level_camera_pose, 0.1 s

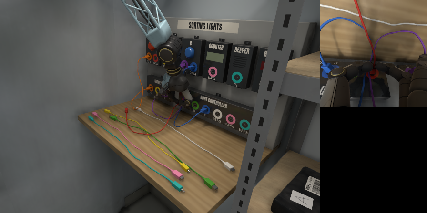R 101 372 888, 22 92 32, -73 -6 68, 5, tips 0 -14 157, 30 122 159, 0 14 160, -30 120 161. Camera 447, 1 40 92, 100 -3 0
R525593472522592532427494568005t500500500i500500500m500500500r500500500

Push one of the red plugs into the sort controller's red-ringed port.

R526593472522592531427495568030t500483505i500502498m500509500r500505496
